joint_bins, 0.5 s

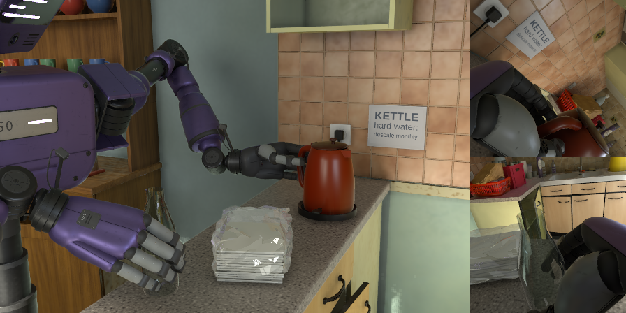R joints 69 27 -77 134 -152 67 -74, 530 151 87, -9 68 -72, 97 22 9, 82, tips 27 25 218, 37 133 219, 7 133 219, -22 134 213, -48 128 191. L joints 62 127 -113 135 119 64 57, 423 851 159, 100 -10 1, -10 -100 -1, 31, tips 27 -53 218, 37 -109 219, 7 -112 219, -22 -110 213, -48 -114 191. Torso joints 384. Camera 1386 -468 552, -68 70 -23, 72 70 -2

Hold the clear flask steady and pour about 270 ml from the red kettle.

128 127 128 127 128 128 128 89 129 135 127 128 124 127 128 126 127 128 123 128 128 127 128 128 127 129 128 129 128 127 22 128 122 128 128 134 128 128 133 128 128 134 128 128 135 128 128
